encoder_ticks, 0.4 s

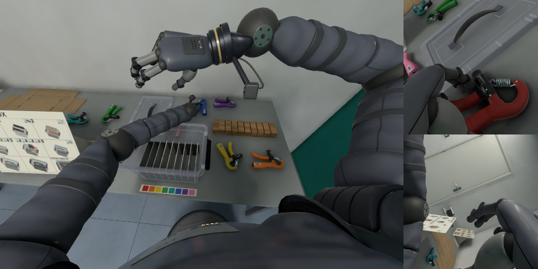R joints 103 52 -82 124 120 -26 -45, 421 12 438, 41 57 -71, -28 82 50, 75, tips 15 2 124, 24 92 126, 7 92 125, -10 40 66, -21 39 60. L joints 68 -6 -94 48 39 -88 127, 638 5 19, 13 -6 -99, -47 -88 0, 75, tips 15 -2 124, 24 -92 125, 6 -92 125, -10 -40 66, -21 -39 59. Torso joints 680. Base. Camera 121 -18 622, 57 -14 -81, -24 -97 0
3217,2639,1112,3461,3417,1751,1540,75,15,2,124,24,92,126,7,92,125,-10,40,66,-21,39,60,2824,1979,978,2591,2489,1042,3491,75,15,-2,124,24,-92,125,6,-92,125,-10,-40,66,-21,-39,59,680,0,0,2048

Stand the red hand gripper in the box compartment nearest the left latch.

3217,2640,1114,3459,3419,1749,1539,75,15,2,125,24,91,126,6,92,125,-10,41,66,-21,40,59,2901,1963,799,2594,2670,1099,3555,75,15,-2,125,23,-91,126,6,-92,125,-10,-40,66,-21,-39,60,678,0,0,2048
